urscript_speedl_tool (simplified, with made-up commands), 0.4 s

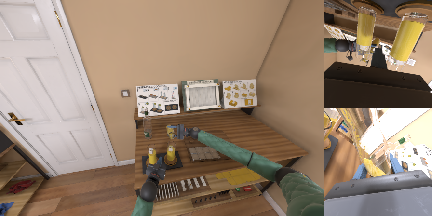R 52 610 657, -97 9 22, 1 -91 42, 57. L -11 677 452, 27 14 95, -96 0 27, 0. Base. Camera 802, 0 51 86, 100 0 0

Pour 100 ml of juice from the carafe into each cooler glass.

right: speedl(in_tool([-0.029, 0.008, -0.167, -0.32, -0.27, 0.44]), a=5)
right: rq_move(171)
left: speedl(in_tool([-0.001, -0.002, -0.001, 0.00, 0.00, 0.00]), a=5)
left: rq_move(254)
set_base([0.000, 0.000, 0.000])
